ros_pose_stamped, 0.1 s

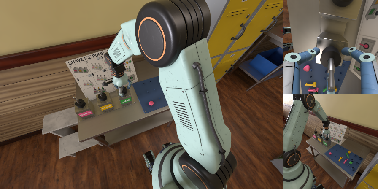R 468 150 128, 1 0 -100, 93 -36 1, 60, tips 0 -38 147, 33 19 147, -33 19 147. Base. Head -21 57. Camera 38 185 703, 51 -20 -84, -36 -93 0
pose: {position: {x: 0.4683, y: 0.1498, z: 0.1280}, orientation: {x: 0.824, y: 0.567, z: 0.004, w: 0.002}}
gripper: {position: 0.0598}
thumb: {thumb_x: 0.0000, thumb_y: -0.0381, thumb_z: 0.1468}
index: {index_x: 0.0326, index_y: 0.0191, index_z: 0.1466}
middle: {middle_x: -0.0327, middle_y: 0.0194, middle_z: 0.1470}
base: {forward: 0.0000, left: 0.0000, turn_left: 0.000}
head: {pan: -0.371, tilt: 0.991}

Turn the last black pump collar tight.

pose: {position: {x: 0.4682, y: 0.1496, z: 0.1278}, orientation: {x: 0.683, y: 0.730, z: 0.000, w: 0.004}}
gripper: {position: 0.0594}
thumb: {thumb_x: 0.0000, thumb_y: -0.0384, thumb_z: 0.1469}
index: {index_x: 0.0323, index_y: 0.0190, index_z: 0.1466}
middle: {middle_x: -0.0323, middle_y: 0.0192, middle_z: 0.1469}
base: {forward: 0.0000, left: -0.0001, turn_left: 0.000}
